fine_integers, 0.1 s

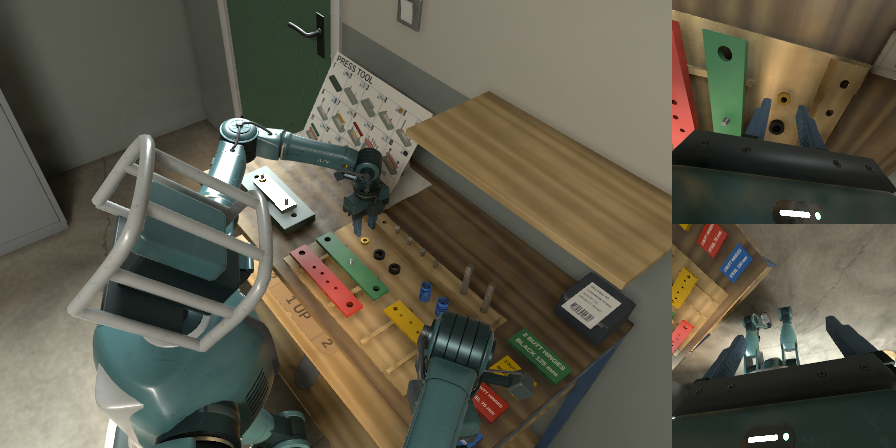R 375 -181 337, 0 0 -100, 0 -100 0, 110. L 406 473 62, 0 0 -100, 88 47 0, 36. Base. Camera 194 -481 1055, 10 70 -71, 99 -14 0
37488,-18147,33682,31407,5,7,11000,40595,47283,6204,-16104,-26921,9,3574,0,0,0

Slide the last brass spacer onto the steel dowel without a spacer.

37468,-18137,33691,31410,9,1,11000,40759,47058,4704,-16146,-26947,-20,3574,-9,16,1
